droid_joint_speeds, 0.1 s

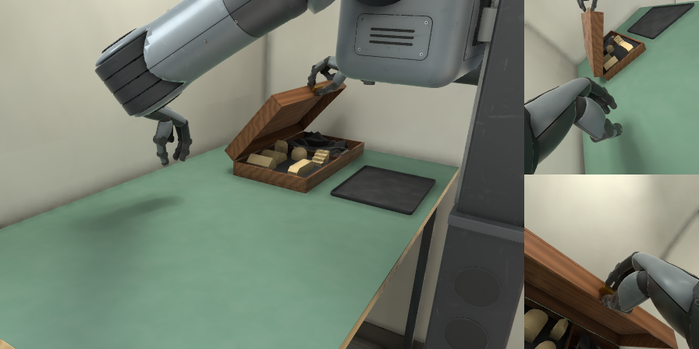R joints -48 34 20 132 61 -9 -18, 414 -454 1024, 69 -1 -72, 72 -1 69, 18, tips 17 29 124, 25 64 125, 6 64 125, -13 40 67. L joints 45 33 -54 86 81 -62 -46, 550 8 901, -1 0 -100, 3 100 0, 30, tips 17 -24 123, 26 -70 125, 6 -70 125, -13 -40 67. Torso joints 761. Base. Camera -128 745 1224, 48 -81 -34, -85 -52 4

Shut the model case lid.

[-0.04, 0.04, -0.01, -0.01, 0.04, 0.06, -0.02, 0.63, 0.000, -0.071, 0.000, 0.005, 0.056, 0.000, 0.000, 0.058, 0.000, 0.000, 0.000, 0.000, 0.00, 0.00, 0.00, 0.00, 0.00, 0.00, 0.00, 0.69, 0.000, 0.000, 0.000, 0.000, 0.000, 0.000, 0.000, 0.000, 0.000, 0.000, 0.000, 0.000, 0.000, 0.000, 0.000, 0.00]
